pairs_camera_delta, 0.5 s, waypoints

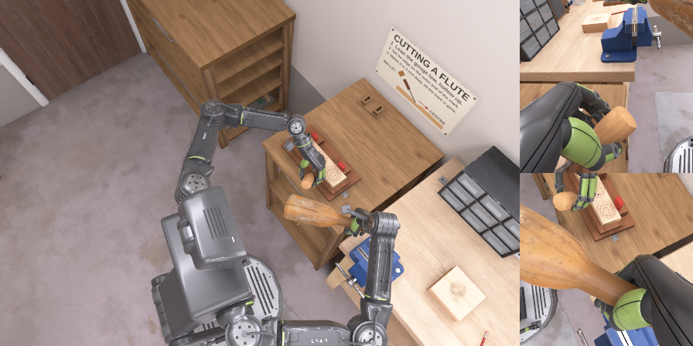R 287 191 1228, -32 64 70, 28 -64 72, 0, tips 13 47 120, 21 45 123, 4 44 122, -12 46 118, -27 51 108. L 183 26 1413, -16 75 64, -88 -40 25, 32, tips 15 -22 124, 22 -70 125, 5 -69 126, -13 -65 122, -27 -66 109. Base. Camera 2278, -2 -42 -91

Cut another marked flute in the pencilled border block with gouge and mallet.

R: position x=+0 y=-1 z=-1 rotation rx=+0.6 ry=-1.0 rz=+0.5 thumb thumb_x=+12 thumb_y=+34 thumb_z=-21 index index_x=-4 index_y=-32 index_z=-24 middle middle_x=+2 middle_y=-7 middle_z=-4 little little_x=+0 little_y=+1 little_z=+0 | L: position x=+0 y=-2 z=+1 rotation rx=-0.1 ry=-0.1 rz=+0.0 grip=-15 thumb thumb_x=+5 thumb_y=-38 thumb_z=-15 index index_x=-1 index_y=+22 index_z=-7 middle middle_x=+0 middle_y=+10 middle_z=-4 ring ring_x=+1 ring_y=+5 ring_z=-2 little little_x=+0 little_y=+0 little_z=+0 | base forward=+0 left=+0 turn_left=+0.0
